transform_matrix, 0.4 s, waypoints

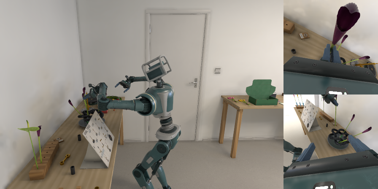R 562 -183 329, 11 93 -34, 93 3 37, 110. L 637 272 339, 78 36 -52, 55 -77 31, 6. Base. Camera -589 1452 837, 46 -85 -28, -88 -48 0
right matrix: -0.357 0.928 0.106 0.562 0.358 0.031 0.933 -0.183 0.863 0.371 -0.343 0.329; gripper: 0.110
left matrix: 0.290 0.555 0.780 0.637 0.524 -0.774 0.356 0.272 0.801 0.306 -0.515 0.339; gripper: 0.006
base: 0.000 0.000 0.000

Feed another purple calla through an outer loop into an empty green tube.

right matrix: -0.357 0.928 0.105 0.562 0.358 0.032 0.933 -0.183 0.863 0.371 -0.343 0.329
left matrix: 0.291 0.554 0.780 0.638 0.524 -0.774 0.354 0.269 0.800 0.306 -0.516 0.336; gripper: 0.007
